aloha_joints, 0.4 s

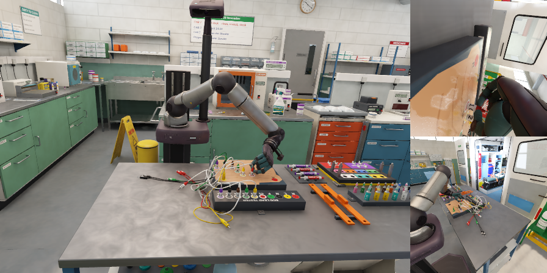R joints -41 64 35 80 90 -98 -106, 444 334 59, 16 -83 -54, 98 18 1, 2, tips 17 34 106, 18 56 109, 7 45 63, -10 43 56, -22 42 51. Torso joints 700. Base. Camera 1384 43 506, -95 8 -30, 7 100 5
[-0.722, 1.112, 0.614, 1.402, 1.574, -1.714, -1.853, 0.02, 0.017, 0.034, 0.106, 0.018, 0.056, 0.109, 0.007, 0.045, 0.063, -0.010, 0.043, 0.056, -0.022, 0.042, 0.051, 0.700, 0.000, 0.000, 0.000]

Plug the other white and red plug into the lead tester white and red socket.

[-0.580, 0.927, 0.727, 1.525, 1.663, -1.612, -1.760, 0.14, 0.017, 0.028, 0.106, 0.017, 0.066, 0.108, 0.007, 0.044, 0.069, -0.010, 0.041, 0.061, -0.021, 0.040, 0.055, 0.700, 0.000, 0.000, 0.000]
